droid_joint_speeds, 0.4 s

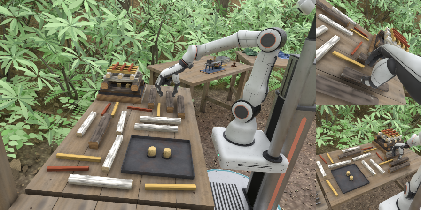R joints 40 -12 126 22 46 -68, 470 -214 91, 0 2 -100, 100 -8 0, 53, tips 21 29 177, 33 103 178, 9 104 178, -14 57 94, -30 56 85. Torso joints 339. Base. Camera 493 1058 600, 2 -91 -42, -100 -5 6

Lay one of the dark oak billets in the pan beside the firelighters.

[0.28, 0.22, -0.17, 0.13, 0.30, -0.71, 0.61, 0.000, 0.000, 0.000, 0.000, 0.000, 0.000, 0.000, 0.000, 0.000, 0.000, 0.000, 0.000, 0.000, 0.000, 0.000, 0.000, 0.000, 0.000, 0.000]
